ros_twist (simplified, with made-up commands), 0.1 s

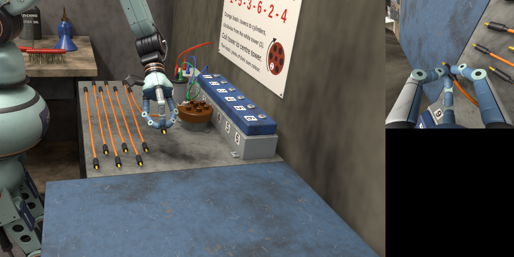R 424 -287 113, 0 -74 -68, 12 67 -73, 9, tips 0 -10 143, 12 4 145, -15 5 144. Base. Camera 192 -1217 552, 30 86 -42, 95 -29 8

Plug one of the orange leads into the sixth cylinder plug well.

twist: {linear: {x: 0.064, y: -0.005, z: 0.152}, angular: {x: 0.50, y: -0.30, z: -0.34}}
gripper: {position: 0.000}
thumb: {thumb_x: 0.000, thumb_y: 0.000, thumb_z: 0.000}
index: {index_x: 0.000, index_y: 0.000, index_z: 0.000}
middle: {middle_x: 0.000, middle_y: 0.000, middle_z: 0.000}
cmd_vel: {linear: {x: 0.000, y: 0.000}, angular: {z: 0.00}}
